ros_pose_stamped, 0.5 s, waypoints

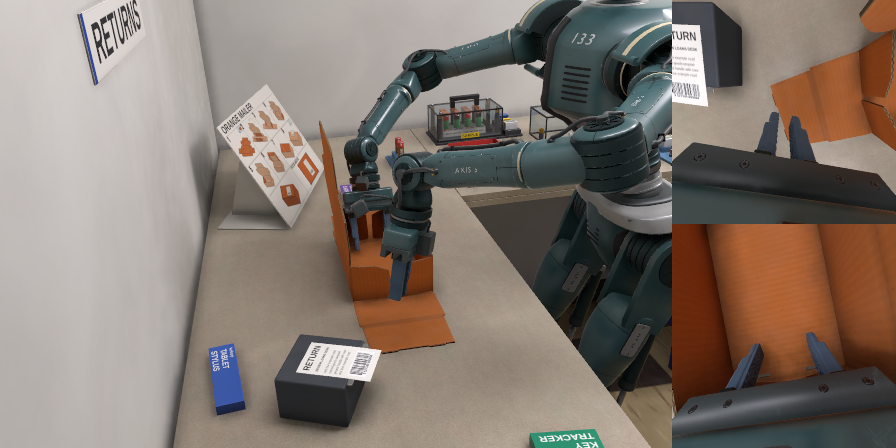R 505 -81 18, -1 42 -91, 100 3 1, 61. L 512 269 104, 20 10 -97, -50 -85 -19, 16. Base. Camera 674 1203 681, -6 -90 -43, -99 11 -8
right_pose: {position: {x: 0.5045, y: -0.0810, z: 0.0179}, orientation: {x: -0.678, y: -0.703, z: -0.152, w: 0.152}}
right_gripper: {position: 0.0610}
left_pose: {position: {x: 0.5124, y: 0.2689, z: 0.1036}, orientation: {x: -0.957, y: 0.267, z: -0.085, w: 0.074}}
left_gripper: {position: 0.0160}
base: {forward: 0.0000, left: 0.0000, turn_left: 0.000}

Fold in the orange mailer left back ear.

right_pose: {position: {x: 0.5054, y: -0.0802, z: 0.0042}, orientation: {x: -0.678, y: -0.702, z: -0.157, w: 0.150}}
right_gripper: {position: 0.0602}
left_pose: {position: {x: 0.5111, y: 0.3167, z: 0.0827}, orientation: {x: -0.994, y: 0.098, z: -0.032, w: 0.025}}
base: {forward: 0.0000, left: -0.0001, turn_left: -0.001}
